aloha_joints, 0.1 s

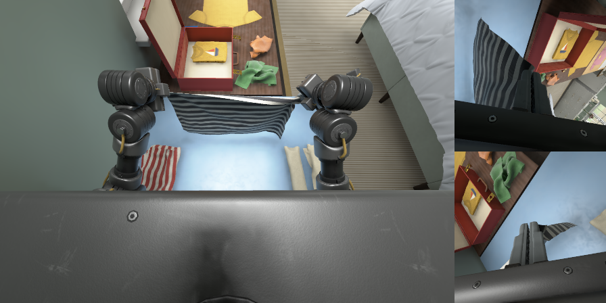R joints 13 7 -10 131 19 -104 -144, 523 -247 1135, 63 6 -77, -49 -74 -46, 2. L joints 17 7 -18 130 18 -106 -83, 527 199 1146, 63 -10 -77, 78 7 62, 2. Torso joints 945. Base. Head 0 66. Camera 110 0 1617, 41 0 -91, 0 -100 0
[0.290, 0.126, -0.321, 2.276, 0.310, -1.844, -1.455, 0.02, 0.231, 0.121, -0.182, 2.286, 0.338, -1.820, -2.519, 0.01, 0.945, 0.000, 0.000, 0.000, -0.002, 1.153]

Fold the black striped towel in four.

[0.258, 0.117, -0.310, 2.269, 0.324, -1.870, -1.486, 0.00, 0.199, 0.123, -0.182, 2.274, 0.337, -1.839, -2.540, 0.01, 0.945, 0.000, 0.000, 0.000, -0.002, 1.153]
